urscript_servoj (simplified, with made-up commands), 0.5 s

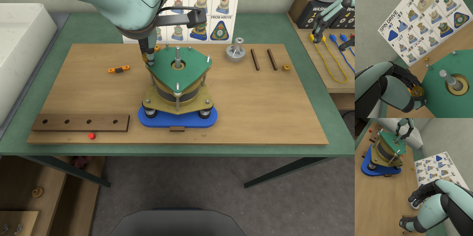R joints 55 79 -4 106 -110 107 132, 496 -303 1025, 1 0 -100, 59 81 1, 33, tips 12 17 104, 20 62 105, 5 62 105. L joints 144 50 -109 117 111 -85 135, 502 61 984, -1 0 -100, -96 -28 1, 18, tips 14 -23 104, 20 -53 105, 5 -54 105. Torso joints 148. Base. Head 0 46. Camera 203 -2 1239, 49 0 -87, 0 -100 0
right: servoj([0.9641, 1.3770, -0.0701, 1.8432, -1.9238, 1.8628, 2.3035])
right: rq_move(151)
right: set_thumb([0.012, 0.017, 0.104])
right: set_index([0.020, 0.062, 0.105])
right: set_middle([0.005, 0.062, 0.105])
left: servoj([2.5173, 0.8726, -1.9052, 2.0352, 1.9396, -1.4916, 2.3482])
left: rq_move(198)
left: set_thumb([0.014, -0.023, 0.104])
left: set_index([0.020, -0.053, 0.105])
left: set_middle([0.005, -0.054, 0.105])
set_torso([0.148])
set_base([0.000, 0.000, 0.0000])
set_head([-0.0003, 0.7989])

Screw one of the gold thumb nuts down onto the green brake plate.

right: servoj([0.9630, 1.3784, -0.0697, 1.8424, -1.9232, 1.8633, 2.3016])
right: set_thumb([0.012, 0.016, 0.105])
left: servoj([2.1064, 1.1909, -1.5405, 2.0336, 1.9223, -1.0020, 0.7648])
left: rq_move(245)
left: set_thumb([0.013, -0.042, 0.098])
left: set_index([0.018, -0.044, 0.102])
left: set_middle([0.005, -0.043, 0.101])
set_base([0.000, 0.000, 0.0001])
